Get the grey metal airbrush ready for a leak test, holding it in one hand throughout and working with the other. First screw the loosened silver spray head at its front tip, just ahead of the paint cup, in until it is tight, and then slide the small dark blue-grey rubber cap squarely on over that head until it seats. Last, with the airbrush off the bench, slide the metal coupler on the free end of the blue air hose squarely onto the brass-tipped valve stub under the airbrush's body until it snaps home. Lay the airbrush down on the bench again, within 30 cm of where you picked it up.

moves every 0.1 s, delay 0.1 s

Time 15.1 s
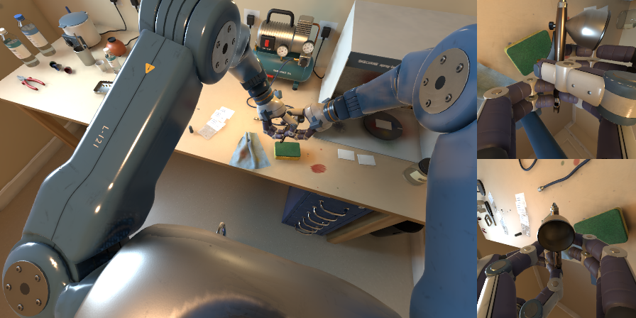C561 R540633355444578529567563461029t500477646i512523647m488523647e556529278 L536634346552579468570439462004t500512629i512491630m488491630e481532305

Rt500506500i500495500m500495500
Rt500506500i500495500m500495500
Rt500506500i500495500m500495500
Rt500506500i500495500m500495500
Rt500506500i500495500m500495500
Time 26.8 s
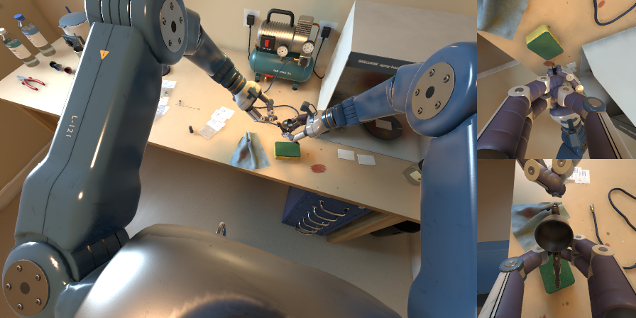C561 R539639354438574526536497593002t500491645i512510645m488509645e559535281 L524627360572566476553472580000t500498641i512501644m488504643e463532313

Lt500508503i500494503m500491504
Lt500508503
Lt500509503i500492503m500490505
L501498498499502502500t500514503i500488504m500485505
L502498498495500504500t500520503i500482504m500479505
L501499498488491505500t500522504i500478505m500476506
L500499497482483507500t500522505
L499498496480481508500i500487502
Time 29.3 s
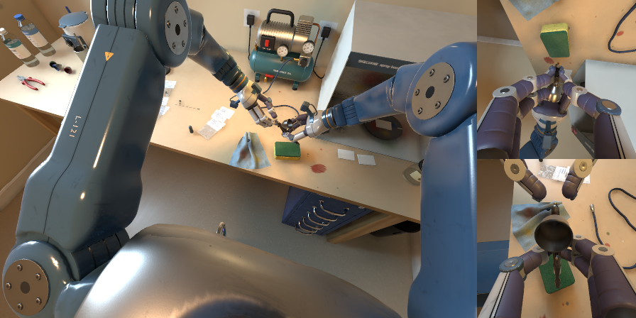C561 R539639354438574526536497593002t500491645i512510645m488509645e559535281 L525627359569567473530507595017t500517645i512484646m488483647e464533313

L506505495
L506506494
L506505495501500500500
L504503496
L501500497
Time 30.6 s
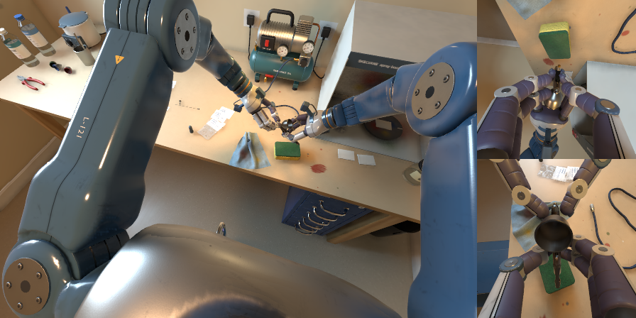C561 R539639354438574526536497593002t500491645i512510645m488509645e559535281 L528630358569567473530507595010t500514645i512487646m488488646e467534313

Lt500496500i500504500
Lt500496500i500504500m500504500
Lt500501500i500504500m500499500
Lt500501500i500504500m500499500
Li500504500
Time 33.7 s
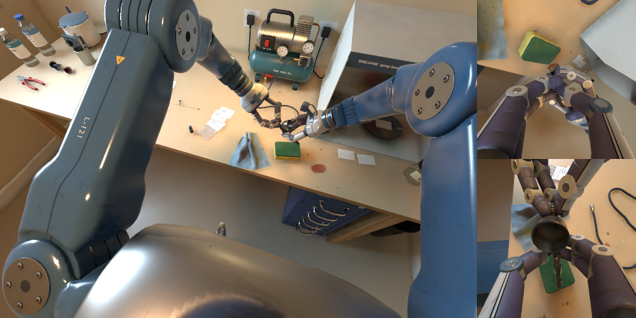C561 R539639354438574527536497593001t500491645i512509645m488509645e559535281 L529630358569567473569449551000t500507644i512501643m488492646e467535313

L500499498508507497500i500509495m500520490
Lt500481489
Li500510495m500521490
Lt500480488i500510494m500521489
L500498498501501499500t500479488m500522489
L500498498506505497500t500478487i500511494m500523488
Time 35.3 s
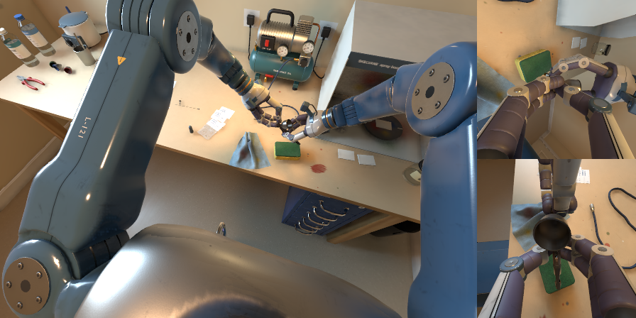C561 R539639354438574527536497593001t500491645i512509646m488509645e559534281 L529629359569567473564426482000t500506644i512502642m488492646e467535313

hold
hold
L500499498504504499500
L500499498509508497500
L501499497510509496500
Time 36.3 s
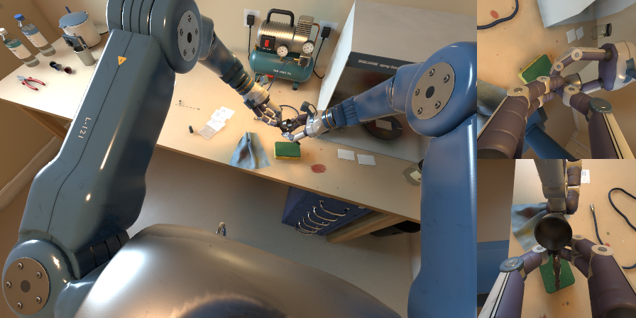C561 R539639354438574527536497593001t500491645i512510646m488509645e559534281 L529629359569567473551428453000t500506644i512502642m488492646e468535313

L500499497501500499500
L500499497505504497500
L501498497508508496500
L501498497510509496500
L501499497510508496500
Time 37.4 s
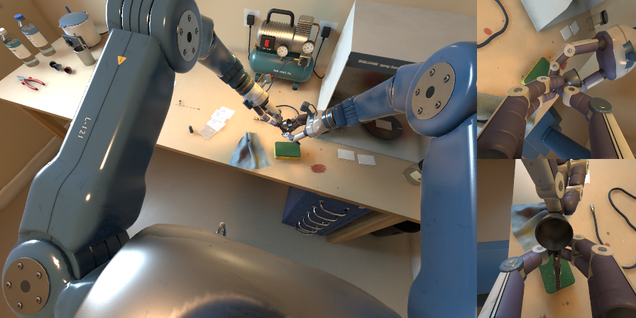C561 R539639354438574527536497593001t500491645i512510646m488509645e559534281 L530629359569567473539434436000t500506644i512502642m488492646e468535312

L500499497508507497500
hold
hold
L501499498506506497500
L501499497510510495500
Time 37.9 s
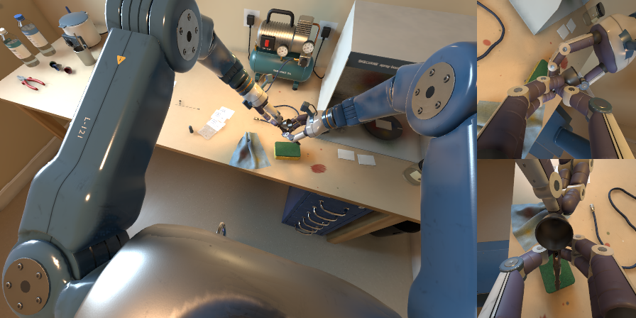C561 R539639354438574527536497593001t500491645i512510646m488509645e559534281 L530629359570567473529440425000t500506644i512502642m488492646e468534312

L500499497508507497500
L500499497503503499500
hold
hold
L501500497506505497500
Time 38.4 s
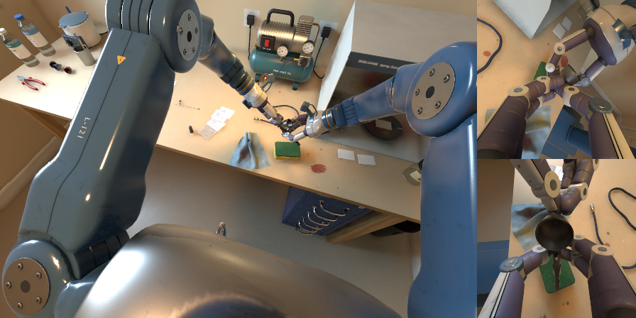C561 R539639354438574527536497593001t500491645i512510646m488509645e559534281 L530629359570567473520446418000t500506644i512502642m488492646e468534312

L501500496510510496500t500476485m500529483
L500500496507507497500
hold
L501500497501501499500
hold
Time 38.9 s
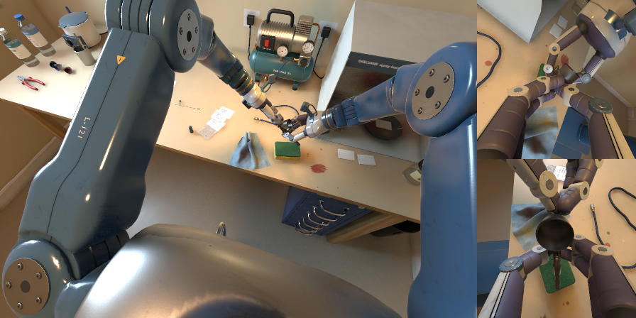C561 R539639354438574527536497593002t500491645i512510646m488509645e559535281 L530629358570566473510454412000t500506643i512502642m488492646e468534312

Ri500473485m500475487
L499499497
hold
hold
hold
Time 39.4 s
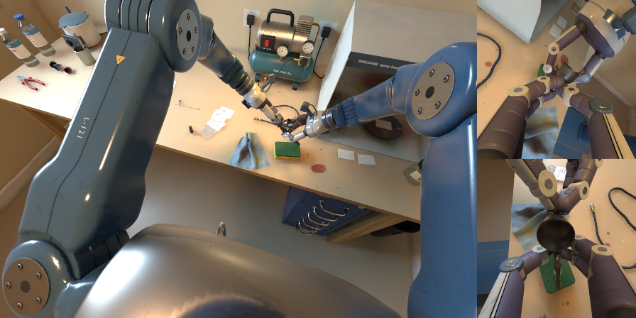C561 R539639354438574527536497593002t500491645i512510646m488510646e559535281 L530628358570566473509454412000t500506643i512502642m488492646e468534312

L499499497
hold
hold
Lt500477485i500513492
L499499497t500478485i500512492
Lt500478486m500530482
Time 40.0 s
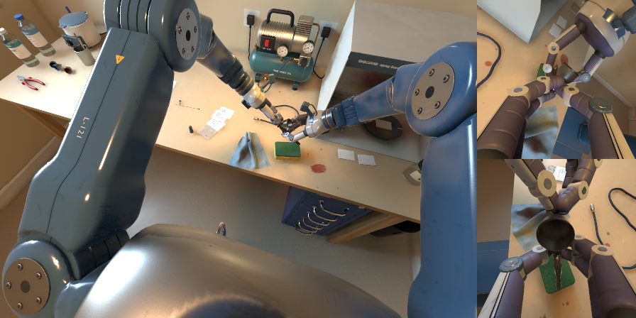C561 R539639354438574527536497593002t500491645i512510646m488510646e559534281 L529628358570566473509454412000t500506643i512502642m488492646e467534312

hold
Lt500479486
Li500511492
L500499498t500489493i500505496m500518491
L501500498t500502499i500498500m500502499
L502500498t500505500i500495501m500498500
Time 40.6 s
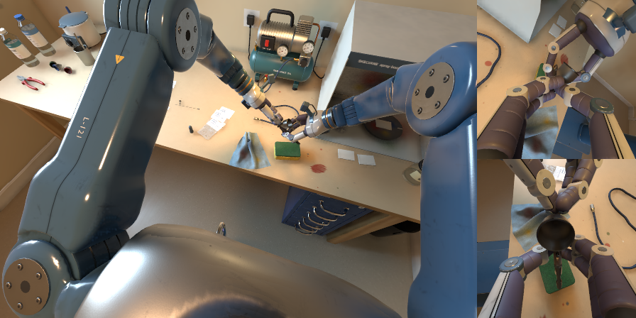C561 R539639354438574527536497593002t500491645i512510646m488510646e559534281 L529628358570566473509454412000t500507643i512502641m488492646e467534312

L501500498t500506500i500493501m500495500
Lt500509501i500487502m500493500
Lt500511502i500486503m500493500
Lt500511504i500488504m500496501
Rt500532478m500473485
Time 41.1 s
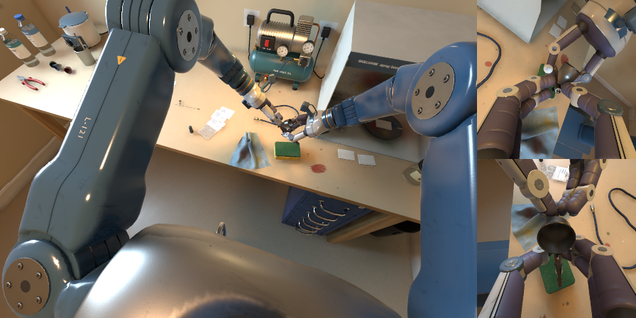C561 R539639354438574527536497593001t500492644i512510646m488510646e559534281 L530629358570566473509454412016t500519644i512487645m488485646e468535312

Lt500504503i500496502
Lt500501501
Lt500498500
Lt500497499
Lt500496499
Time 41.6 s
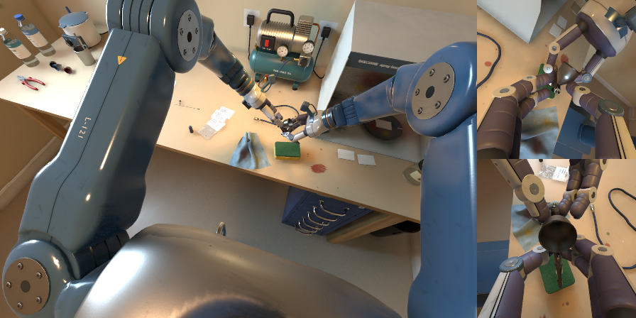C561 R539639354438574527536497593001t500492644i512510646m488510646e559534281 L530629358570566473509454412021t500522646i512483646m488484647e468535312

L498497498t500496499
L497496499t500496499i500501500
L497496499t500496499
L497496499t500498500
hold
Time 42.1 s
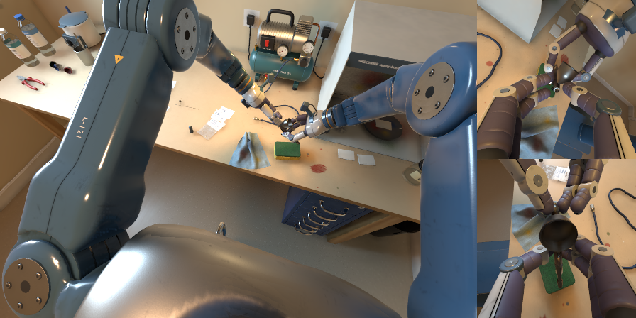C561 R539639354438574526536497593001t500492644i512510646m488510646e559535281 L529628359570566473509454411016t500517645i512484646m488484647e467534312

Rt500531480i500472484
Lt500501500
hold
L499498497495494502500
L497497498485482506500
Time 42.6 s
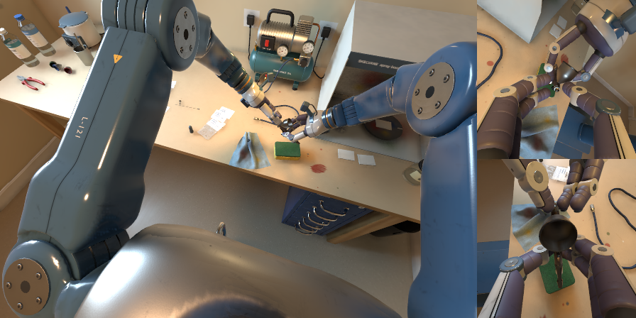C561 R539639354438574526536497593001t500492644i512510646m488510646e559534281 L529628359570566473513452413016t500517645i512484646m488484647e467533312

L496497498476473509500
L497498499472471510500
L498500499471472510500
L498501499470472510500
L498501498470472510500
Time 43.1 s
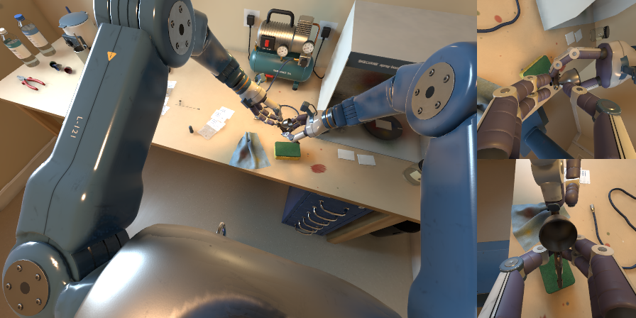C561 R539639354438574526536497593001t500492644i512510646m488510646e559534281 L527628359571567476555427458016t500517645i512484646m488484647e466532312

L498500498471472510500
L498500497470472510500
L499500497470472510500
L498500497471472510500
L498500497471473510500
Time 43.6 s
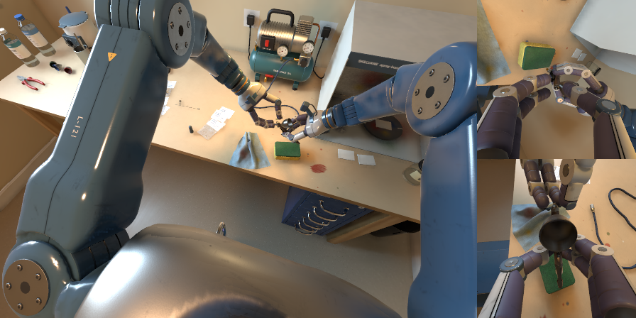C561 R539639354438574526536497593001t500492644i512510646m488510646e559534281 L527629359571567476570441541016t500517645i512484646m488484647e465533312

L498499497470473510500
L498499497470472510500
Ri500472483m500472484 L499499497477477508500
L500499497489489504500
L500499497497497501500
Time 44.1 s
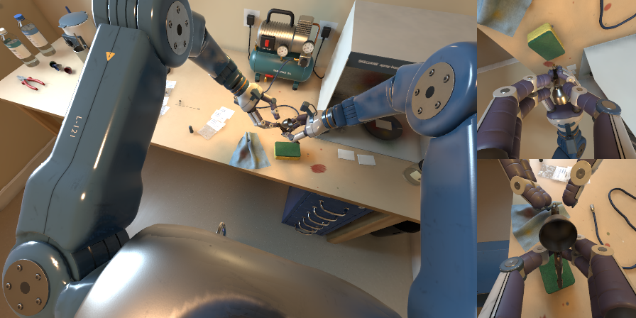C561 R539639354438574526536497593001t500492644i512510646m488510646e559534281 L526629359571566476549479585016t500517645i512484646m488484647e465533312

hold
hold
L502501497501501499500
L504504496
L504503497501500499500
hold
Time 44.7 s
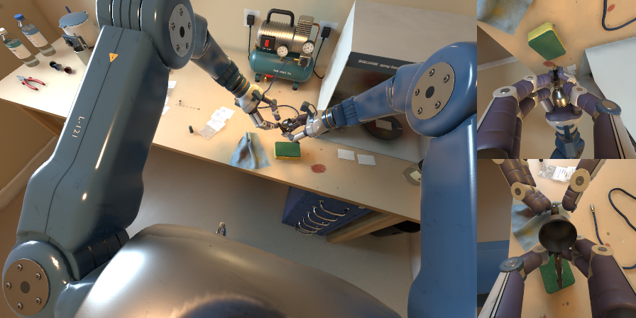C561 R539639354438574526536497593001t500492644i512510646m488510646e559534281 L527630358571566476549479585016t500517645i512484646m488484647e466534313

hold
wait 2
Lt500495500i500504500m500506499
hold
Lt500495500i500505500m500506500
Lt500495500i500505500m500505500
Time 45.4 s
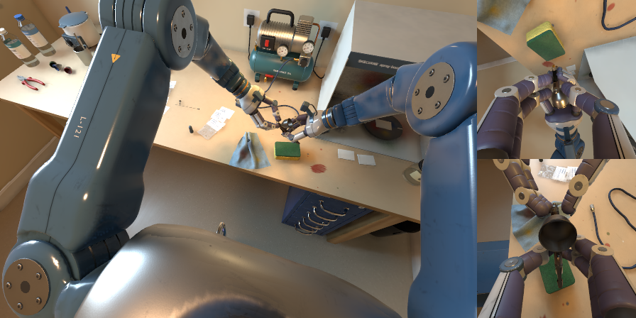C561 R539639354438574526536497593001t500492644i512510646m488510646e559534281 L528630358571566476548478585008t500514645i512487646m488489646e466534313

Lt500495500i500505500m500504500
Rt500530481m500472483 Lt500495500i500505500m500501500
Lt500501500i500505500
Lt500497499i500501500m500503499
Lt500493497i500503498m500508497
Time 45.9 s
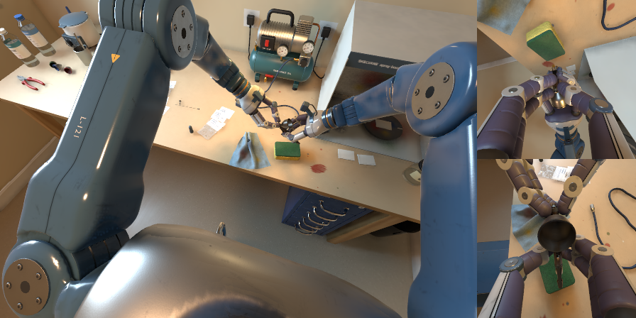C561 R539639354438574526536497593001t500492645i512510646m488510646e559534281 L528630358571566476548478585002t500511646i512494647m488490647e466534313

Lt500487494i500506496m500511495
Lt500487494i500507496m500512495
hold
Lm500513495
hold
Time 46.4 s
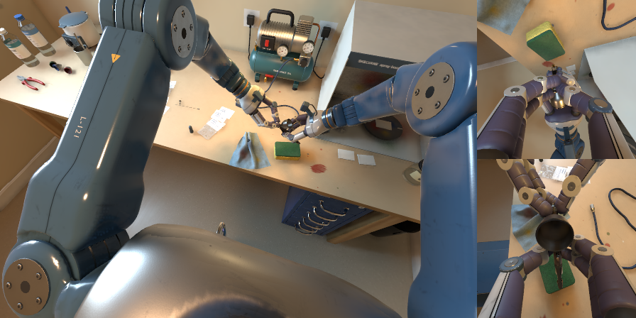C561 R539639354438574526536497593001t500491645i512509646m488510646e559534281 L528630358571566476548478585000t500507645i512498644m488491647e466534313

hold
Lt500495498i500502500m500507498
Lt500500499i500500501m500500499
Lt500502500i500498500m500498500
Lt500504500i500495500m500496500
Lt500507500i500491501m500493500
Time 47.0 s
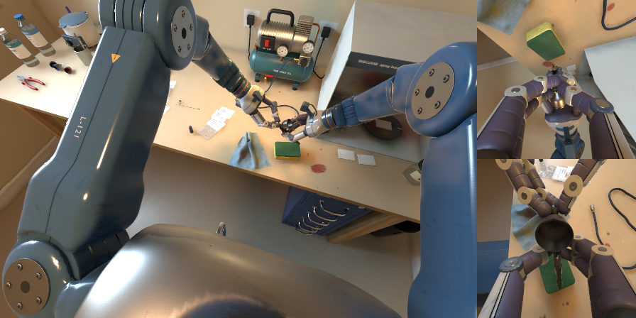C561 R539639354438574526536497593001t500491645i512509646m488510646e559534281 L528630358571566476548478585000t500510645i512497644m488489647e466534313

Lt500508500i500490502m500494499
Lt500505500i500491502m500497499
hold
Li500496501
hold
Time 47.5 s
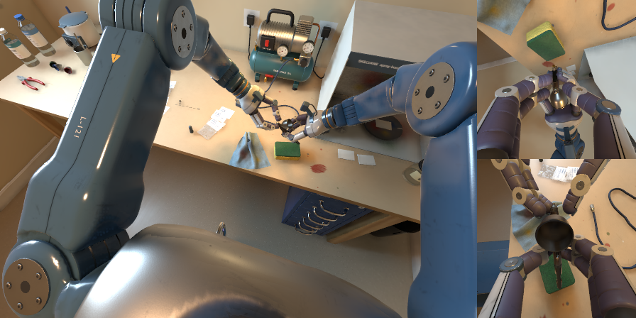C561 R539639354438574526536497593001t500491645i512509646m488510646e559534281 L528630358571566476548478585016t500517645i512485646m488483646e466534313

hold
Lt500496500i500504500m500504500
hold
Lt500496500i500505500m500504500
Lt500496500i500505500m500505500
Lt500496500i500505500
Lt500496500i500505500m500505500
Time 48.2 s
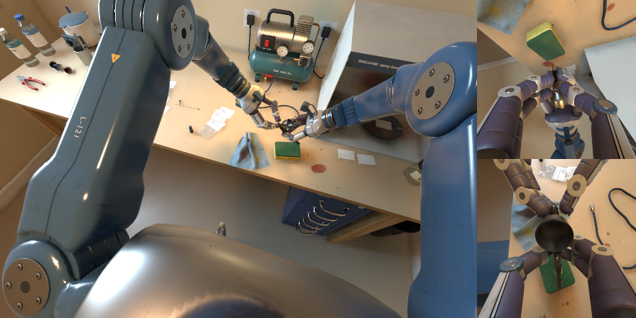C561 R539639354438574526536497593001t500491645i512509646m488510646e559534281 L528630358571566476548478585007t500513645i512490647m488488646e466534313

Lt500496500i500505500m500502500
Lt500498499i500501499m500502499
Lt500494497i500504498m500506497
Lt500490494i500506496m500510495
Lt500489495i500506497
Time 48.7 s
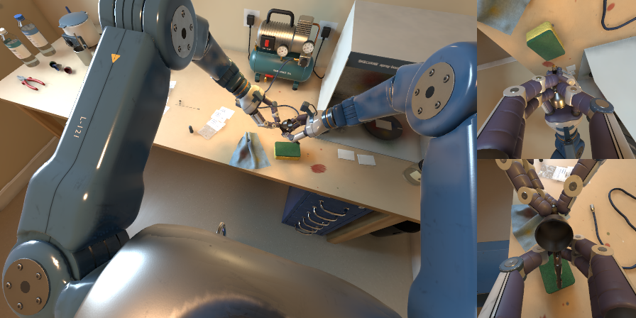C561 R539639354438574526536497593001t500491645i512509646m488510646e559534281 L528630358571566476548478585000t500508644i512497645m488490646e466534313

Li500505498m500511496
hold
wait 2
L499499498505504498500t500483491i500510495m500517492
L499499498510509497500t500473483i500517490m500525486
L500499498511510496500t500473482i500517489m500526485
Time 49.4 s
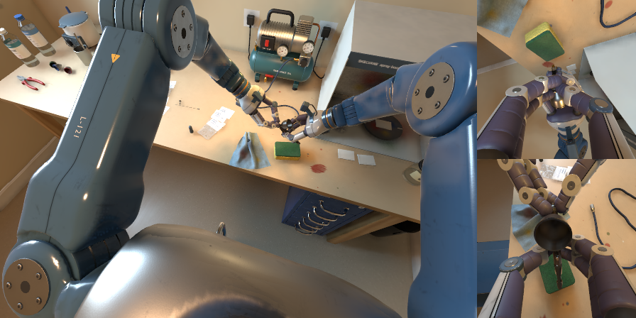C561 R539639354438574526536497593001t500491645i512509645m488510646e559534281 L528630358571566476552473581000t500507644i512500644m488491646e466534313

L500499498511510496500i500516490m500527485
L500499498511510496500t500475484
L500499498511510496500t500477485
L500499497507506498500
Rt500532479i500474484
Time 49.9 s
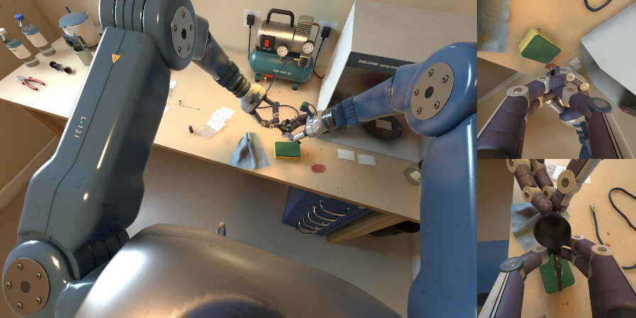C561 R539639354439574526536497593001t500491645i512509645m488510645e559535281 L528630359571566476563455563000t500504642i512502642m488492646e466534313

Lt500476484
Lt500482488i500514492m500508496
Ri500476486 L499499498t500484491i500513494m500504499
L496496499t500484490i500513493
L493493499t500483489i500514493m500506497
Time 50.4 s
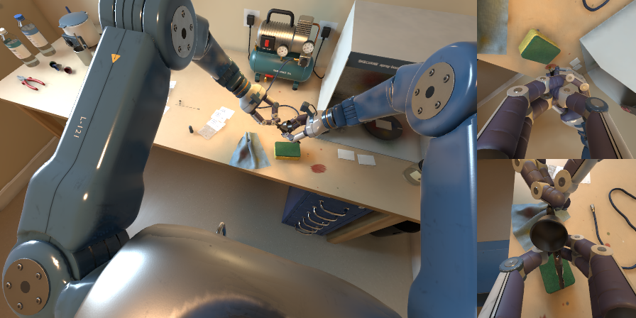C561 R539639354438574526536497593001t500491645i512508645m488510645e559534281 L527630359571566476563454562000t500498641i512502643m488507640e465533313

L492491500t500483489
L492491500t500481487i500517491m500509495
Lt500480486i500518490m500510494
L498497499t500480485
Lt500480485m500511494
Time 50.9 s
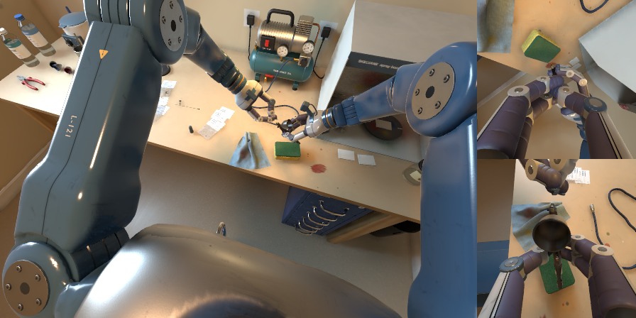C561 R539639354438574527536497593001t500491645i512509645m488510645e559534281 L524627360571566476563454563000t500497641i512502643m488507640e463532312

L500499498
L499499497
L499499496498497500500t500485489i500512493m500505496
L500500495494493501500t500501498i500497500m500492502
L500501495486486504500t500517503i500484504m500479506
L499500496477478507500t500520504i500481504m500477506
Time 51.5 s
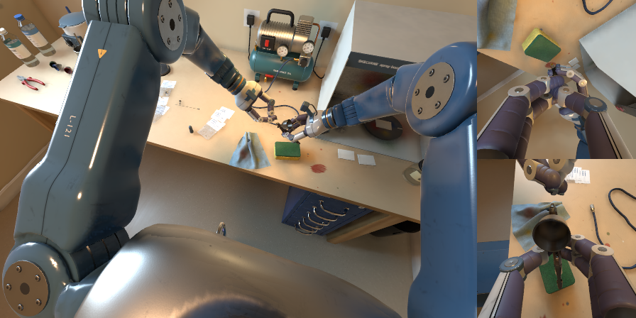C561 R539639354438574526536497593001t500491645i512509645m488510645e559534281 L524627359572566477559461571000t500499641i512501643m488505640e463531312

L499499497473475508500t500519505i500482504m500478507
L499499497472474508500t500518505i500487503m500478508
L499499497479481506500t500509502i500495501
L499499497491492503500m500496501
Lt500500501
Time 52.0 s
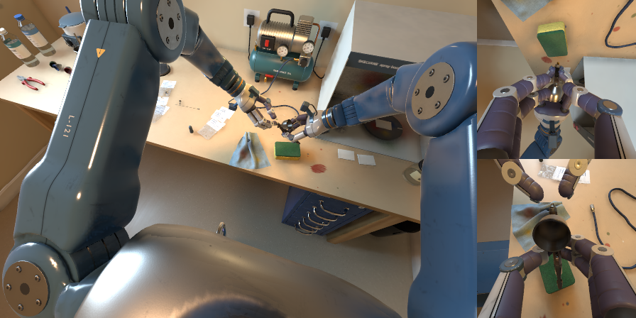C561 R539639354438574526536497593001t500491645i512509645m488510645e559534281 L524628358573565477528502596018t500518644i512483647m488484647e463531312

Li500501500
Lm500501500
Lt500499500
hold
Lt500499500m500501499
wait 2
L502500497
L505503497
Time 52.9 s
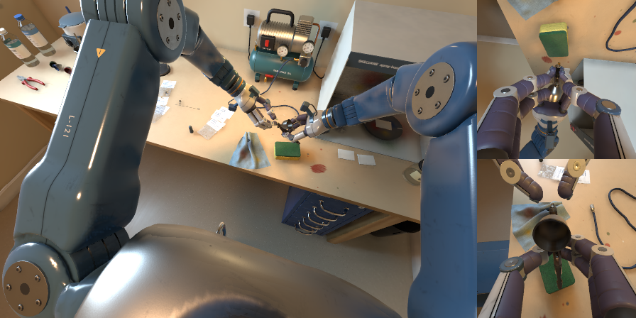C561 R539639354438574526536497593001t500491645i512509645m488510645e559534281 L525628358572565477527503596016t500517645i512484647m488484646e463531312

R499499497 L507505496
L507506496
L505504496
L501501497
hold
